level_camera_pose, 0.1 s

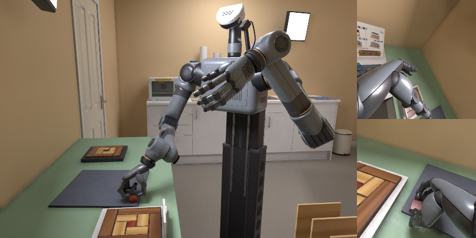R -179 501 908, 5 92 -38, -100 5 -2, 13, tips 18 24 108, 26 64 108, 6 44 74, -13 40 66. L 66 55 684, -83 43 34, 20 -35 92, 96, tips 17 13 122, 29 -106 123, 6 -107 125, -18 -107 121. Base. Camera 524, 0 20 98, 100 0 0
R455625477505592462400505498013t500500500i500500500m500500500r500500500 L517514421417543534520465592096t500500500i500500500m500500500r500500500 B500500500

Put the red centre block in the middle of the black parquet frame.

R455625477505592462400505498000t501504498i500494497m500500497r500500497
